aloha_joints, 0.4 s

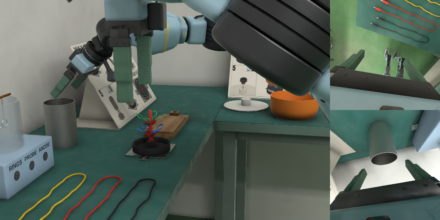R joints 137 31 -104 64 74 -56 -134, 794 -275 167, 69 -6 -72, 9 100 0, 110. L joints 161 48 -95 100 120 -108 55, 459 259 292, 0 0 -100, 0 -100 0, 110. Torso joints 311. Base. Camera 309 859 416, 17 -95 -26, -98 -17 -2
[2.811, 0.845, -1.663, 1.746, 2.086, -1.882, 0.963, 1.00, 2.397, 0.536, -1.807, 1.110, 1.287, -0.981, -2.337, 1.00, 0.311, 0.000, 0.000, 0.000]

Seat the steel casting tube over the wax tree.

[2.812, 0.845, -1.663, 1.746, 2.087, -1.882, 0.964, 1.00, 2.342, 0.475, -1.797, 0.971, 1.207, -0.853, -2.355, 1.00, 0.311, 0.000, 0.000, 0.000]
